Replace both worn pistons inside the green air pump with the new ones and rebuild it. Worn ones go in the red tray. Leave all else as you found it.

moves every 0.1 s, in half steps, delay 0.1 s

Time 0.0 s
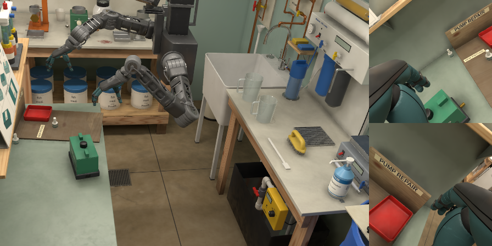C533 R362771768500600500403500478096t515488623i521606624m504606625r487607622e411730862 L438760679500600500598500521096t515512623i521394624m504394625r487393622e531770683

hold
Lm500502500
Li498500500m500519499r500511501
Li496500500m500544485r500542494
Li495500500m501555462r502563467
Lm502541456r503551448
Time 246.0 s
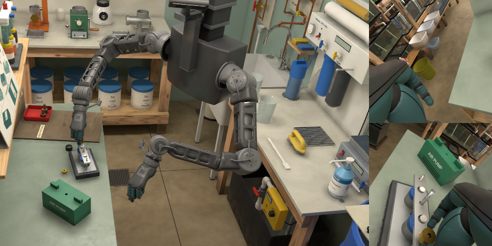C533 R409810666499600501503501400015t515526624i515568625m506543568r490541564e428733773 L486790559500600500554500584015t515475624i515431626m507457574r490460566e589756586

R502500500500426498500r500500501
R502500498498416498500m500500502
R500500500500402498500m500501502
R500500500500394500500
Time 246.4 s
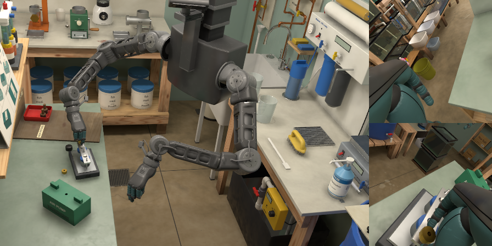C533 R409810666500600500559500419014t515526624i515568625m506542572r490541566e426738765 L486790559500600500554500584015t515475624i515431626m507457574r490460566e589756586

R500500500500392500500
R500500500502390500500m500501501e477514405
R500500500502390500500
R498500500502392500500m500501501
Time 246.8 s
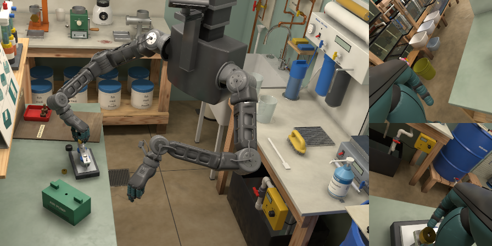C533 R410809666500600499599500486015t515526624i515568625m507543573r490541566e422744747 L486790559500600500554500584015t515475624i515431626m507457574r490460566e589756586

R500502502502394500500e485492425
R498500502502424500500
R498500502502466500500
R500502502
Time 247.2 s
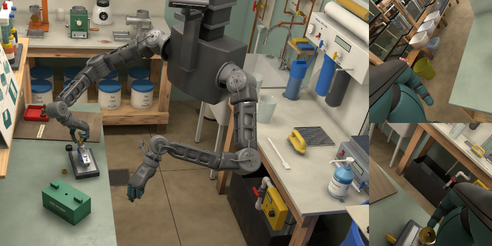C533 R409809666501600499588500548015t515526624i515568625m507543574r490541566e420743732 L486790559500600499554500584015t515475624i515431626m507457574r490460566e589756586

R500500500502500502500
hold
R500500500t501502500
R500502500500502500500t501505500i500497500
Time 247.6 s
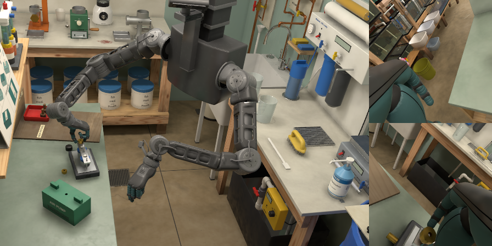C533 R409809666500600500587500549015t515526624i515568625m507543574r490541566e419743731 L486790559500600500554500584015t515475624i515431626m507457574r490460566e589756586

R500500500
R500500500500504500500t500504500i500497500
R500500500500506500500t500501500i500501500
R500500500500534500500t500504499i500495499m500500499e498496520
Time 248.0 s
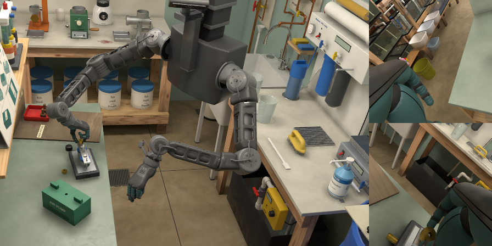C533 R409809666500600500588500547010t515530624i515566625m507543574r490541566e420743731 L486790559500600500554500584015t515475624i515431626m507457574r490460566e589756586

R500500500500576500500t501509497i501490497m500500497r500500497
R500500502500600500500t501513496i502487496
R500500500500606502500m500500497r500500497
R500500500498608502500m500500497r500500497
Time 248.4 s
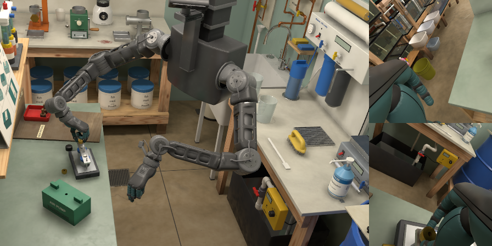C533 R409810666500600501600500493008t514531624i516565625m507543571r490541563e420743740 L486790559500600500554500584015t515475624i515431626m507457574r490460566e589756586

R500498500498608502500t502513496i501488497m500500497
R500498500498608500500m500500497r500500497e516460591
R500500500498608500500m500500497r500501497
R500498500498596502500
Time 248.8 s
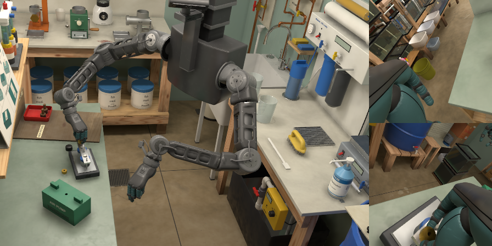C533 R409810666500600501564501423008t515531624i516564625m507544568r490541560e423738759 L486790559500600500554500584015t515475624i515431626m507457574r490460566e589756586

R500498498498580502500m500500497r500501497
R498500498498572502500
R500500498498570500500e515492528
R501498496500568500500m500501498r500501499e528522524
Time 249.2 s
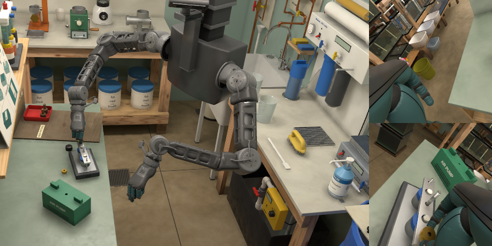C533 R409810666499600500509501400008t515531624i515564625m507544564r490542556e425729770 L486790559500600500554500584015t515475624i515431626m507457574r490460566e589756586

R501498494500568500500e545554521
R501498494498576500500e569588514
R501500496498588502500
R498498498500598502500t504514496i501490497
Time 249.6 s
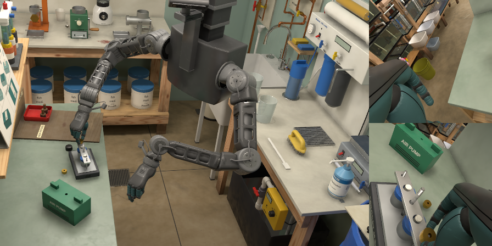C533 R410810666501600500457500410009t513530624i515563625m507545563r490543556e434740775 L486790559500600500554500584015t515475624i515431626m507457574r490460566e589756586

R498498500500604502500
R498498500500608502500
R498498498502610500500
R498498498502610500500
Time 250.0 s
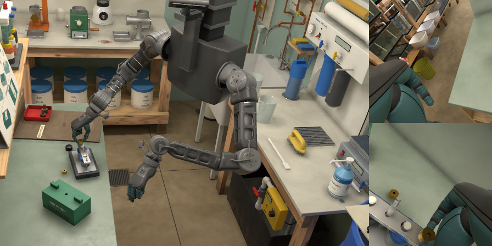C533 R409810666500600499406500465009t515530624i515563625m507545563r490543556e453762767 L486790559500600500554500584015t515475624i515431626m507457574r490460566e589756586

R498498498502610502500
R500498498502592502500e532544392
R501498496502550500500
R498498498502516498500
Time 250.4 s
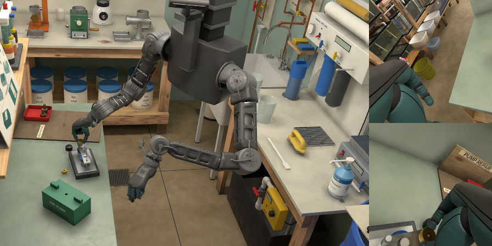C533 R410810666499600499406500534009t515530624i515563625m507545563r490543556e465777745 L486790559500600500554500584015t515475624i515431626m507457574r490460566e589756586

hold
hold
R500498498500498500500t502509498i501494498
R500498498500490500500t500502500i500499500
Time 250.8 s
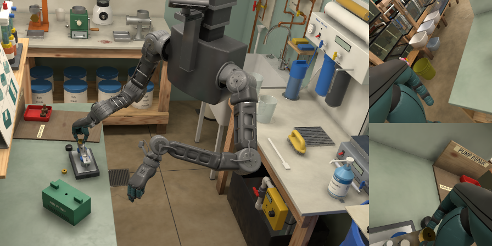C533 R410810666500600500407500536009t515530624i515563625m507545563r490543556e465778742 L486790559500600500554500584015t515475624i515431626m507457574r490460566e589756586

R498498498502452498500t500498500i500502500
R498498498502414498500t500497500i500502500
R500500502500396498500e450438614
R502502500500392498500
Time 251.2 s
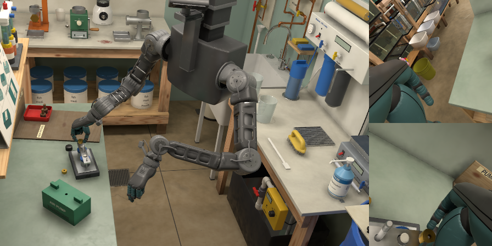C533 R409810666500600500400500495013t515527624i515565625m507545563r490543556e461774752 L486790559500600500554500584015t515475624i515431626m507457574r490460566e589756586

R502500498500390498500
R504500499498390498500t500501500
R502500500498394498500t499500500m500499504r500499503
R500502500500400498500t500499500i500501500m500499506r500499505
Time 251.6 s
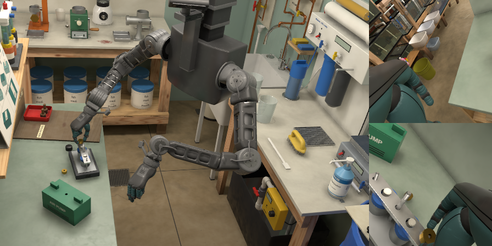C533 R410810666499600501435500424014t515527624i515566625m507545563r490543556e447755772 L486790559500600500554500584015t515475624i515431626m507457574r490460566e589756586

R498500500500412498500t500499500m500500506r500499505e420400504
R498500502498424498500m500500505r500499505e431414488
R497500504498432498500m500499503r500499504e449438481
R495502505500434498500i500501500m499499503r500499503
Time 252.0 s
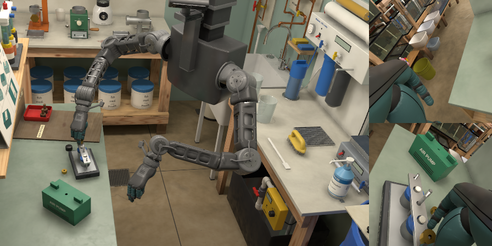C533 R410810665499600500486500401015t515526624i515567625m507544569r490541561e430735774 L486790559500600500554500584015t515475624i515431626m507457574r490460566e590756586

R498502502500432498500m499500502r500499502
R500500498500428498500m500500502r500500502
R500500500500418498500m500501502
R500500500500404498500r500500501
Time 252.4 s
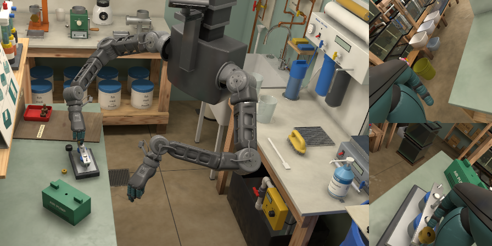C533 R409810666499600500542500409015t515526624i515568625m506543573r490540565e426734768 L486790559500600500554500584015t515475624i515431626m507457574r490460566e589756586

R500500500500394498500
R500500500500392500500m500500501
R500500500502392500500
R500500500502392500500
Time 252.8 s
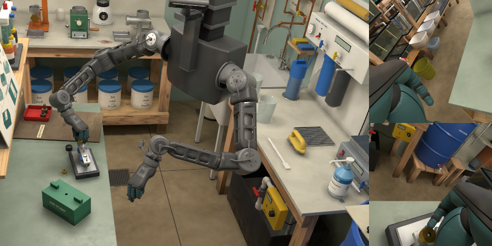C533 R410810666500600499594499465015t515526624i515568625m506543574r490540566e423743752 L486790559500600500554500584015t515475624i515431626m507457574r490460566e589756586

R498500500502392500500
R498500502502392500500e483490423
R498500502502420502500
R498500502502462502500
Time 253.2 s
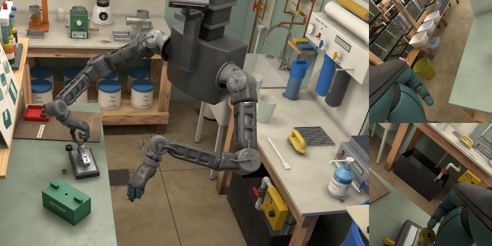C533 R410809666501600499591500541015t515526624i515568625m506543574r490540566e420744734 L486790559500600500554500584015t515475624i515431626m507457574r490460566e589756586

hold
hold
Rt500501500
R500500500500502500500t500505500i500497500
R500500500500504500500
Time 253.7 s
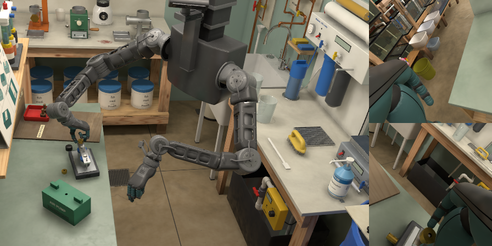C533 R409809666500600500587500549015t515526624i515568625m506543574r490540566e420743731 L486790559500600500554500584015t515475624i515431626m507457574r490460566e589756586

R500500500500504500500t500504500i500496500
R500500500500512500500t500499500i500496500
R500502500500546500500i500496500e501496527
R500502500500584502500t500504499i500498499
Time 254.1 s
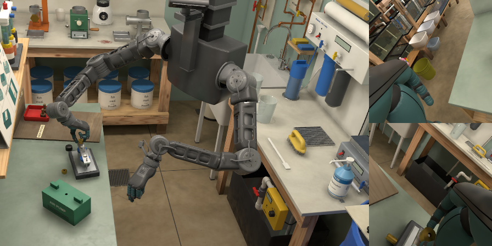C533 R409809666500600500590500544010t515529624i515565625m506543574r490540566e420743732 L486790559500600500554500584015t515475624i515431626m507457574r490460566e589756586

R500500500500604502500t501510498i501493498m500500498r500500498
R500500500500608500500t502515496i502487496m500500497r500500497
R500500498498608500500m500500497r500500497
R500500498498606502500i502487496m500500497r500500497
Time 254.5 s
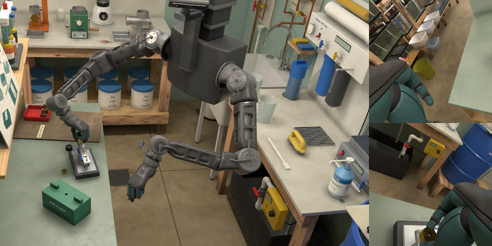C533 R410810666500600501597501476009t515530624i516564625m506543573r490540564e421743746 L486790559500600500554500584015t515475624i515431626m507457574r490460566e589756586

R498500500498606502500t501514496m500500497r500500497e514458589
R498500498498604500500m500500497r500500497
R498500500498594500500m500500497r500500497
R498500500498580502500
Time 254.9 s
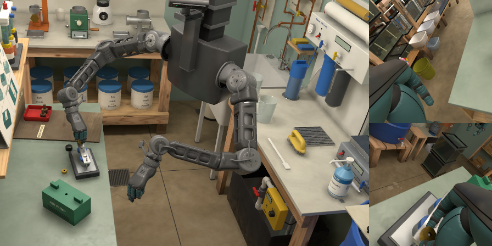C533 R410810666500600501552501414008t515530624i516564625m507543569r490540561e424735765 L486790559500600500554500584015t515475624i515431626m507457574r490460566e590756586

R500500498500572502500t501509498i500492498m500500497r500501497e508476530
R500498498500570500500t501506499i500495499m500500497e519502526
R501498496498570500500m500501498r500501499e536536524
R501500494498570500500r500501500e555570520
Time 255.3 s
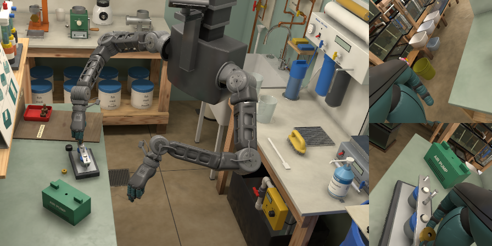C533 R410810666500600501498501400009t515530624i516564625m507544565r490541557e427730772 L486790559500600500554500584015t515475624i515431626m507457574r490460566e589756586

R501500496500580502500t501509498i500494499e578598510
R498500498500592502500t502512497i501493498m500501499
R498500500500602502500t503513496i501491497r500501499
R498500500500606502500t503514496i501490497
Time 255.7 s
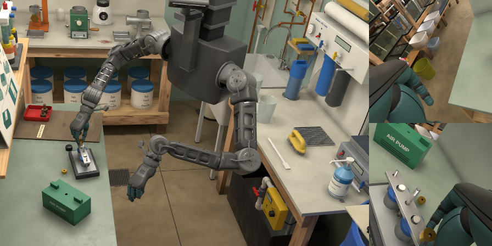C533 R410810666500600500443500418010t514529625i515564625m507545564r490542557e441748775 L486790559500600500554500584015t515475624i515431626m507457574r490460566e589756586

R498498498500608502500t502515495i501488496m500500499
R498498498502610502500t501514496
R498498498502610500500e555574385
R498498498502608500500
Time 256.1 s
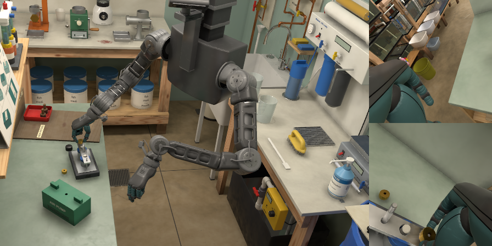C533 R410810666500600499402500483009t516530624i515564625m507545563r490543556e459770759 L486790559500600500554500584015t515475624i515431626m507457574r490460566e589756586

R500498498502576500500
R500498498502532500500
R500498500502506500500i502489497
Rt501511497i501492498
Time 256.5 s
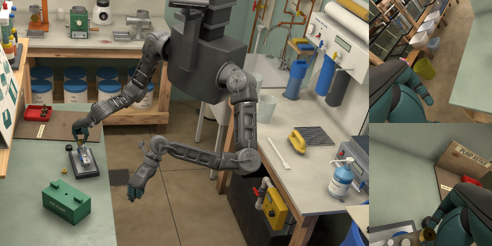C533 R410810666500600499407500536009t515530624i515564625m507545563r490543556e466778742 L486790559500600500554500584015t515475624i515431626m507457574r490460566e589756586

hold
Rt500505499i500496499
R500498500500496500500t500499500i500500499
R500498500500466500500t500497500i500502500
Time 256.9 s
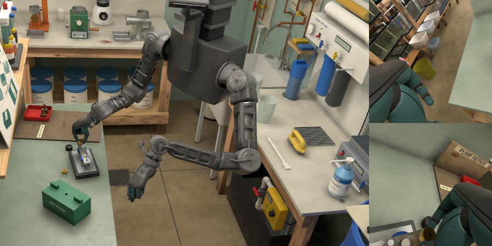C533 R410810666500600500407500536010t515530624i515564625m507545563r490543556e466778742 L486790559500600500554500584015t515475624i515431626m507457574r490460566e589756586

R498500500500424500500i500502500e468468587
R500502500500398498500
R502500500500392498500t500498500i500499500m500500501r500500501
R502500498500392498500i500499500e434414601
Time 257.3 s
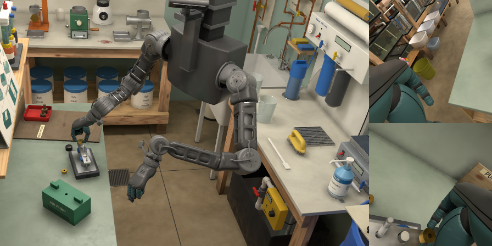C533 R409810666500600501400500490014t515527624i515567625m507545563r490543556e460772756 L486790559500600500554500584015t515475624i515431626m507457574r490460566e589756586

R500500500498392498500
R500498500498394498500i500501500m500498503r500498504
R502500498498396498500m500499503r500498506
R500500498498406498500i500501500m500499508r500498506
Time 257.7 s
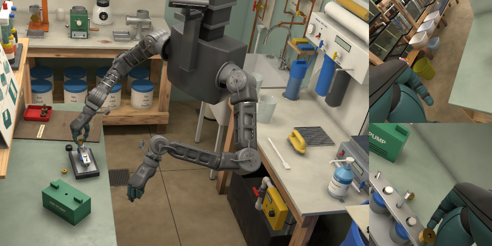C533 R410810666500600501437501422014t515526624i515566625m507544564r490542558e444752773 L486790559500600500554500584015t515475624i515431626m507457574r490460566e589756586

R496498501498420498500i500501500r500499505e432416494
R497500504498426498500e446438483
R495500503500428498500m500500502e460462475
R496500501500426498500m500500502r500500501
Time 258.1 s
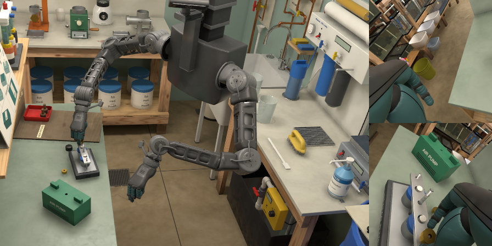C533 R410810666499600501496501400015t515526624i515568625m507543572r490540565e429734773 L486790559500600500554500584015t515475624i515431626m507457574r490460566e590756586

R498500500498424498500
R502500498498414498500m499501502
R502500500500402500500
R500500498500394500500
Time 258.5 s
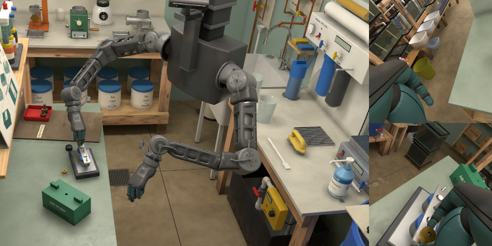C533 R409810666500600500551500414015t515525624i515568625m507543573r490540566e426737765 L486790559500600500554500584015t515475624i515431626m507457574r490460566e589756586

R500500500500390498500
R500500500502390498500
R498500500502392500500
R500500500502392500500
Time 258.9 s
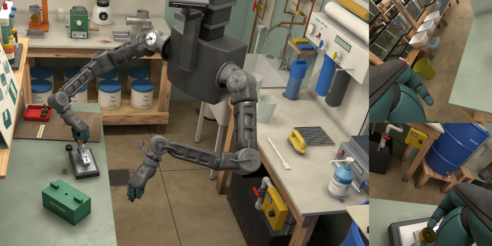C533 R410810666500600499597499477015t515525624i515568625m506544574r490540566e422744746 L486790559500600500554500584015t515475624i515431626m507457574r490460566e589756586

R500500502502394500500e482490427
R498500502502424502500
R496500501502466502500
hold
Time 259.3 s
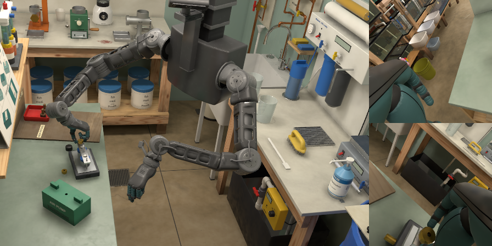C533 R410810666501600499591500542015t515525624i515568625m506544574r490540566e420743732 L486790559500600500554500584015t515475624i515431626m507457574r490460566e589756586

hold
R500500500502502500500t500502500i500499500
R502500500500504500500t500505500i500496500
R500500500500504500500
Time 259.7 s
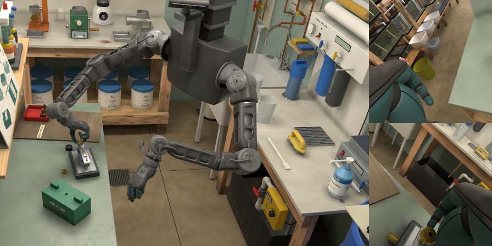C533 R409810666500600500587500549015t515526624i515568625m506544574r490540566e420743731 L486790559500600500554500584015t515475624i515431626m507457574r490460566e589756586

R500500500500512500500t500505500i500496500
R500500498500546500500t500499500i500498500e501496527
R500500500500584502500t500504499i500495499m500500499
R500500502500604502500t501510497i501490497m500500497r500500497
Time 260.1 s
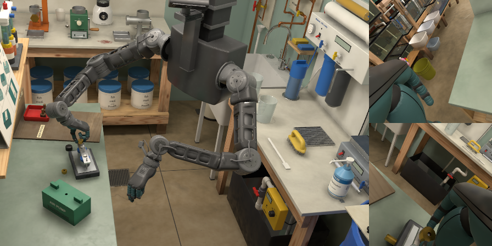C533 R410810666500600500594500534011t515529625i515566626m506544574r490540566e420743733 L486790559500600500554500584015t515475624i515431626m507457574r490460566e589756586

R500500500498608500500t502515496i502486496
R500500498498608500500t502514496m500500497r500500497
R500500500500608502500t502514496i502486496m500500497r500500497
R500498500500608502500m500500497r500500497e514458589
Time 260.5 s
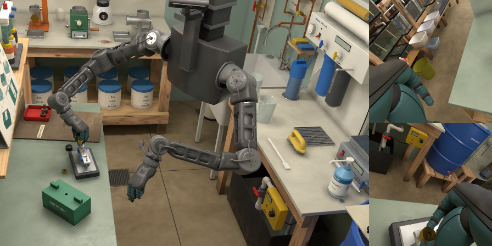C533 R410810666500600501591500458009t515530624i516564625m506544571r490540563e422742751 L486790559500600500554500584015t515475624i515431626m507457574r490460566e589756586

R500498500498604502500m500500497r500500497
R498498500498592502500
R498500500498580502500m500500497r500501497
R500498498498572500500
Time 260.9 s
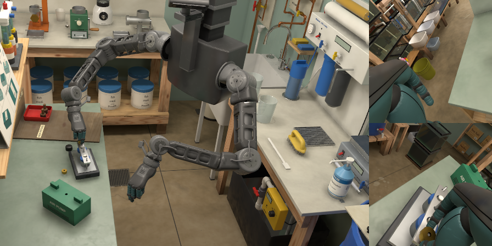C533 R409810666500600501537501407009t515530624i516564625m506544568r490540559e425733767 L486790559500600500554500584015t515475624i515431626m507457574r490460566e589756586

R502498498498570500500m500500497e519500526
R503498496498568500500m500500497r500501499e537538526
R503498495498570500500e557572520
R501498494500580500500e578600510
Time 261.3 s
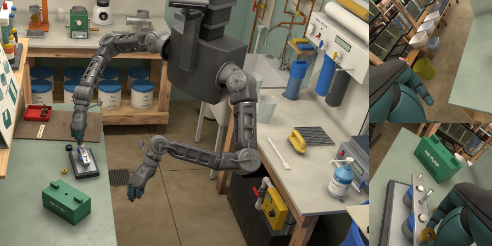C533 R410810666500600501492501400009t515530624i516564625m506544565r490541557e429733774 L486790559500600500554500584015t515475624i515431626m507457574r490460566e589756586

R501498496500592502500t503515496i501488496m500501499r499501499
R498498498500602502500
R498498500500608502500
R498498498500610502500
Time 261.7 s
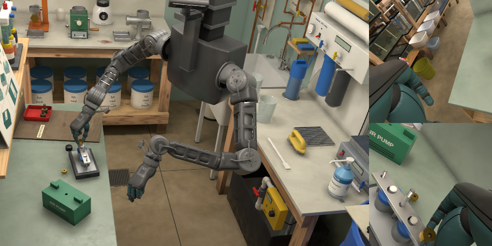C533 R410810666500600500429500430010t514529624i515563625m506545562r489543556e446754773 L486790559500600500554500584015t515475624i515431626m507457574r490460566e589756586

R498498498502610502500
R498496498502608500500e555572385
R500496498502606500500
R500496498502576500500
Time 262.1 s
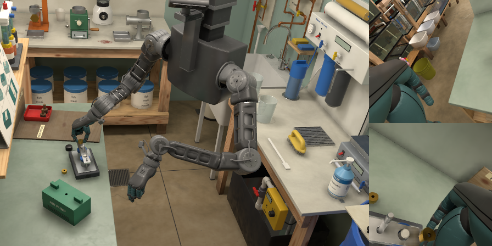C533 R409810666500600499400500503010t515529624i515563625m506545562r489543556e462774753 L486790559500600500554500584015t515475624i515431626m507457574r490460566e589756586

R501496496502534500500
R500496498502508500500
hold
Rt503513496i502489497
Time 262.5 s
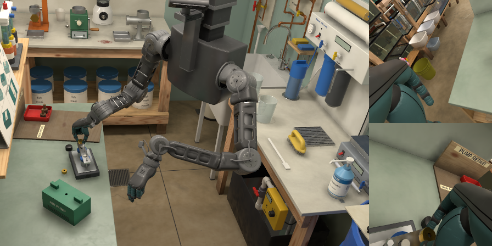C533 R410810666500600500407500536009t515530624i515564625m506545562r489543556e466778742 L486790559500600500554500584015t515475624i515431626m507457574r490460566e589756586

R500498500t501506499i501495499
Rt500499500i500501500
Rt500497500i500502500
Rt500496500i500504500
Rt500497500
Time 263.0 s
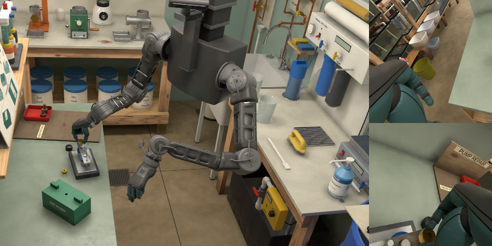C533 R410810666500600500407500536013t514528625i515566625m506545562r489543556e466778742 L486790559500600500554500584015t515475624i515431626m507457574r490460566e589756586

R500502500t500497500i500502500m500500501r500500501
Rm500499505r500499505
Rm500498507r501497506
Rm500498508r501498507
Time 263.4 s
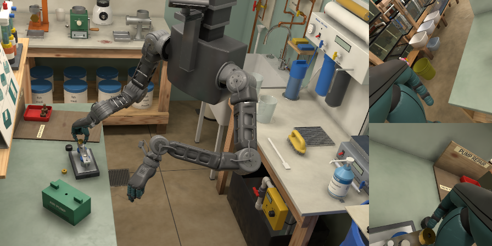C533 R409810666500600500407500536017t514525624i515569625m506544565r489542559e466778741 L486790559500600500554500584015t515475624i515431626m507457574r490460566e589756586

Rt501500500m500498504r500499505
R499482496500496500500m500499503r500500504
R498458491500490500500m500501503
R491458476500468500500e467488510
